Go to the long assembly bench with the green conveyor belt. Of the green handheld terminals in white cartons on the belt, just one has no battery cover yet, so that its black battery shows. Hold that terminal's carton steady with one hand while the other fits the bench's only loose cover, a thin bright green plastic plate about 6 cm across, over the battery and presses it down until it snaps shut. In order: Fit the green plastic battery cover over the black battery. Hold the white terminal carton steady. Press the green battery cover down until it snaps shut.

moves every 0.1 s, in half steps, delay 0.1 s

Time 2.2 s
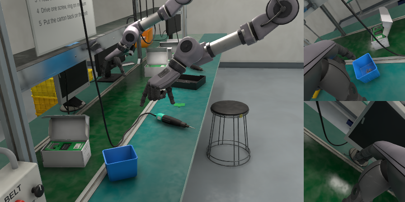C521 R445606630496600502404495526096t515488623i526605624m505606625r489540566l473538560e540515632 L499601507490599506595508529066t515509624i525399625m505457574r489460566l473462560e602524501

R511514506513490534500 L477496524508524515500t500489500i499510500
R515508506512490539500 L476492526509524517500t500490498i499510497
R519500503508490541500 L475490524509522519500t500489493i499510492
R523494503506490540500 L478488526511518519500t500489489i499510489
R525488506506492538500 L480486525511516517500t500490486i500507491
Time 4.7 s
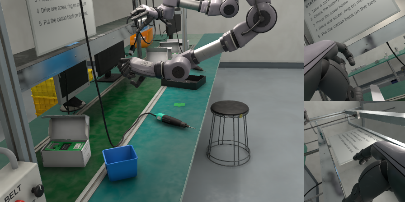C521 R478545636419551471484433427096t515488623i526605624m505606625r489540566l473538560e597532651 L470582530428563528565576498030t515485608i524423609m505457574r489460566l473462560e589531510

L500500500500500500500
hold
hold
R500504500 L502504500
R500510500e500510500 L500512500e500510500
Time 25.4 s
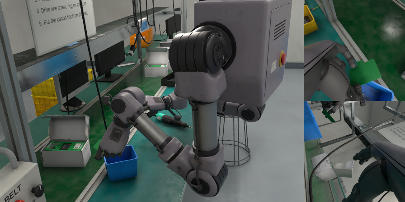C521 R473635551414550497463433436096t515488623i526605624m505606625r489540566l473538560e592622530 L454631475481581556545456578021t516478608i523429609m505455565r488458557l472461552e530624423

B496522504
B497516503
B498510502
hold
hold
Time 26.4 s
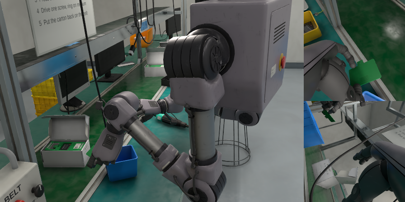C521 R469634544413550496465434434096t515488623i526605624m505606625r489540566l473538560e587622524 L450632468482581555546457578021t516478608i523429609m505455565r488458557l472461552e526624417

R448482503508484507500 L415510550483530511500
R438476501511480508500 L400510560478538510500
R436474500512476512500 L393512563477544511500
R435474498513478514500 L393510563474546510500
R437474497517478512500 L395508564474546510500
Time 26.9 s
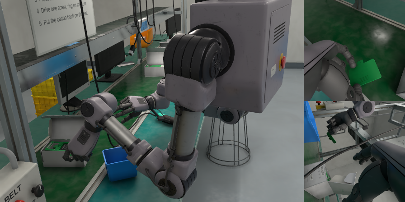C521 R454628544411542485483438424096t515488623i526605624m505606625r489540566l473538560e567620528 L426635482491590543573476564021t516479608i523429609m505455565r488458557l472461552e504621426

R436474496519478511500 L396508566474546510500
R436474496520480513500 L403504565473546509500
R437476493521482516500 L411502568473548509500
R441482489523486516500 L428500571471546509500
R444490485523488516500 L449502574470544508500
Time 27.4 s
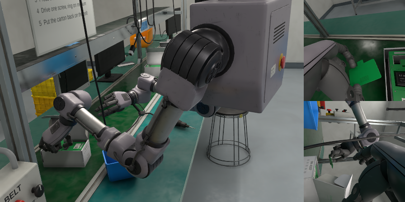C521 R439623542409535477502450413096t515488623i526605624m505606625r489540566l473538560e550614531 L404637496498597524593492537021t516479608i523429609m505455565r488458557l472461552e487613436

R453502481521490512500 L474502570471540505500
R464510480517492507500 L495504563477532502500
R476516478513494505500 L508508549480526501500
R486516480510496502500 L512508539487520500500
R492510488505498502500 L509506522493512499500t499496499
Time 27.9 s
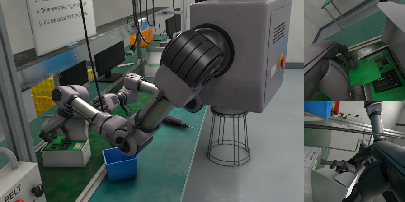C521 R429624537408531476513465407096t515488623i526605624m505606625r489540566l473538560e537608530 L400638511500600502600500509021t516479608i523429609m505455565r488458557l472461552e480603450

hold
hold
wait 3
R501500502 L501498502
hold
R499500503
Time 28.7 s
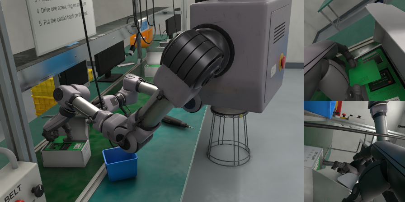C521 R429625536408531475514466407096t515488623i526605624m505606625r489540566l473538560e536607529 L401638513500600501600499505021t515478608i523429609m505455565r488458557l472461552e481602452

hold
R500500500
R502502499502500499500
R503512492505494497500
R498522483508488494500
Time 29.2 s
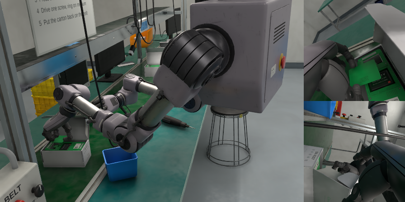C521 R429625537408531476514467407096t515488623i526605624m505606625r489540566l473538560e535607529 L401638513500600501600499505021t515478608i523429609m505455565r488458557l472461552e481602452

R494526478510486493500 L498500501
R492526475510486493500
R492528475511488495500
R490532474513490494500
R490532474513492496500
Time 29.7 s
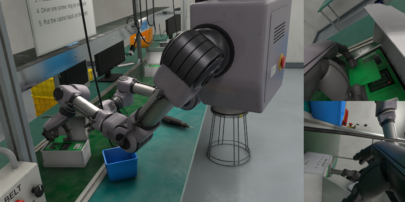C521 R428632531413538468523474406096t515488623i526605624m505606625r489540566l473538560e529603528 L401638513500600501600500505021t515478608i523429609m505455565r488458557l472461552e480602452

R488534470512494497500
R490540469513500498500
R489542468513504498500
R487546469514508502500
R483546470515512504500
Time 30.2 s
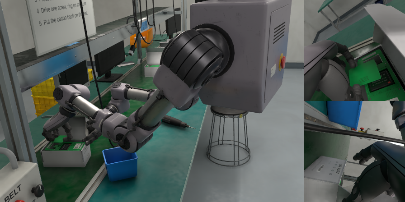C521 R425641524414543471524484404096t515488623i526605624m505606625r489540566l473538560e526602523 L401638513500600501600500505021t515478608i523429609m505455565r488458557l472461552e480602452

R486538480514516506500
R490526489512516507500
R493520495510514506500
R494516496509510505500t500502501i500499501m500498500
R495512498509508505500t500505501i500495501m500495500 L500502500
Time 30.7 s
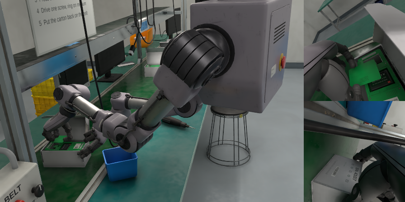C521 R422650520410541487513496401096t515488623i526605624m505606625r489540566l473538560e528607513 L401638513501600501600499505021t515478608i523429609m505455565r488458557l472461552e480602452

R495510498506506504500i500497501 L501506502
Rt500499500i500501500m500495500 L502512504
Ri500501500m500495500 L503514507
Rm500495500 L503516510
Rm500495500 L504518509t501496499
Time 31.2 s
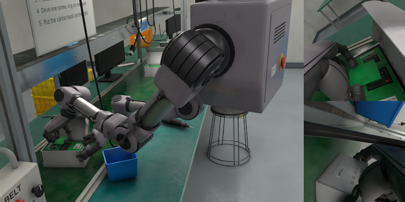C521 R421652520408539491510500400096t515488623i526606624m505599625r489540566l473538560e529607512 L402641514501600501600499505021t515479608i523429609m505455565r488458557l472461552e481602452

Rt500508502m500499500l500500499 L503518507499498503500
Rt500514503i500497501m500498500r500500497l500500497 L503516507
Rt500513503 L503514505
Rt500508502i500495502m500495501r500500497 L502508504
Rr500500497l500500498
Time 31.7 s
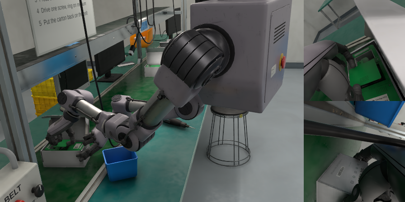C521 R421652520409539491510500400094t515493624i526606624m505599625r489540563l473538557e529607512 L403645516499600500600501506021t515479608i523429609m505455565r488458557l472461552e482602453

Rm500494500r500500497l500500498
hold
Rr500500497l500500498
hold
hold
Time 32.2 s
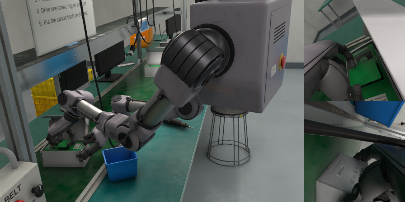C521 R421652520408539491510500400094t515493624i526605625m505599625r489540559l473538554e529607512 L403645516499600500600501506021t515479608i523429609m505455565r488458557l472461552e482602453

Rr500501499l500501498
R497500499
hold
Rr500501499l500501499
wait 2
L499506503497500499500
L499512507496500500500
L499512507
L500510504496500502500
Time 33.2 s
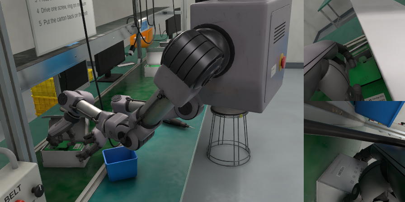C521 R421652520408539491510500400094t515493624i526605625m505599625r488542557l472539552e529607512 L403647517500600498600500506021t515479608i523429609m505455565r488458557l472461552e481601455

L498508501496500502500
L498506501496500500500
L498502501496500500500
L498502501
L500502500498500501500
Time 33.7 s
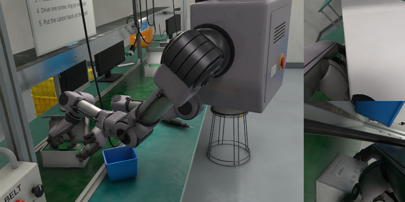C521 R421652520408539491510500400094t515493624i526605625m505599625r488542557l472539552e529607512 L403648517499600495600501506021t515479608i523430609m505455565r488458557l472461552e481599456

Rt499506501 L504502498498500501500
L502502499
L498502501
L498502501
L502502499
